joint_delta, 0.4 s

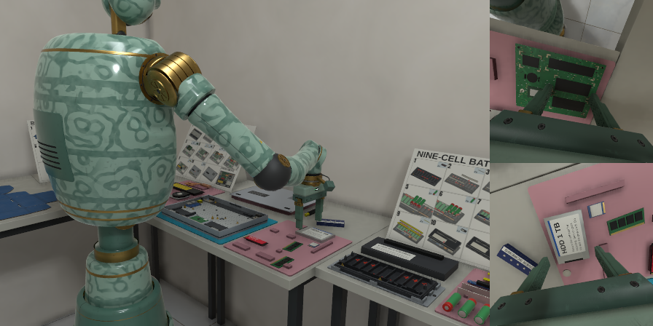R joints 33 38 -32 83 81 -112 -31, 469 -340 45, 0 -1 -100, -100 3 0, 86. L joints 56 74 -99 118 72 -67 75, 288 353 25, 1 0 -100, 0 100 0, 71. Torso joints 398. Base. Camera -538 -1045 506, 70 68 -22, 70 -71 1

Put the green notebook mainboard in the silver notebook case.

L520518511535530463511490
